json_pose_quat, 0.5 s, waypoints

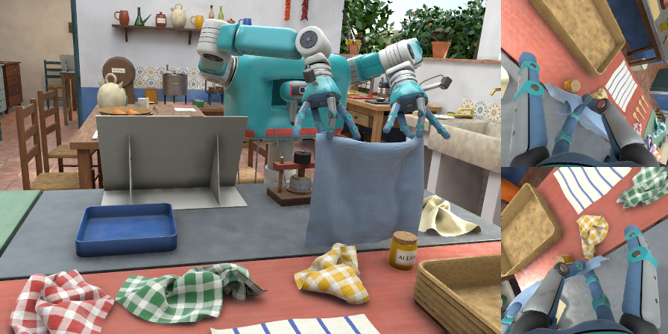R 683 -189 281, 50 -2 -87, -87 -6 -49, 0, tips 0 -7 124, 76 0 122, 0 5 126, -75 0 122. L 704 30 285, 63 -10 -77, 77 6 63, 0, tips 0 4 125, 85 0 118, 0 -7 123, -83 0 119. Base. Camera 1489 -644 452, -91 32 -26, 32 95 4
{"right": {"position": [0.683, -0.189, 0.281], "rotation": [0.168, -0.703, 0.664, -0.194], "gripper": 0.000, "thumb": [0.000, -0.007, 0.124], "index": [0.076, 0.000, 0.122], "middle": [0.000, 0.005, 0.126], "ring": [-0.075, 0.000, 0.122]}, "left": {"position": [0.704, 0.030, 0.285], "rotation": [0.277, 0.657, 0.673, 0.199], "gripper": 0.000, "thumb": [0.000, 0.004, 0.125], "index": [0.085, 0.000, 0.118], "middle": [0.000, -0.007, 0.123], "ring": [-0.083, 0.000, 0.119]}, "base": [0.000, 0.000, 0.000]}

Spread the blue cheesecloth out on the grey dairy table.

{"right": {"thumb": [0.000, 0.026, 0.097], "middle": [0.000, -0.039, 0.080], "ring": [-0.076, 0.000, 0.122]}, "left": {"thumb": [0.000, -0.028, 0.096], "index": [0.086, 0.000, 0.117], "middle": [0.000, 0.032, 0.084], "ring": [-0.084, 0.000, 0.117]}}
